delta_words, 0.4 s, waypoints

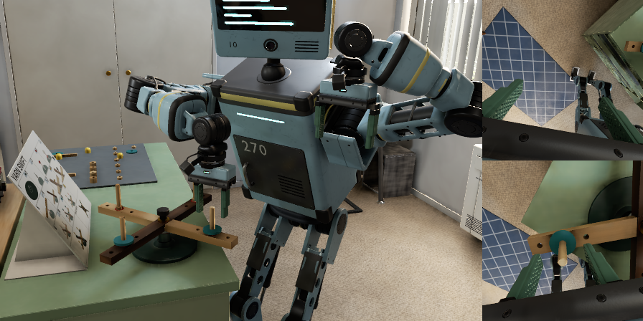R -67 493 1095, 0 100 -1, -89 0 45, 60. L 227 275 1001, -1 100 0, -78 -1 63, 110. Base. Camera 643, 0 31 95, 100 -1 0

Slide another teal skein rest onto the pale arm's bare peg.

R left 26 up 39 away 21 tipaway 0 L right 0
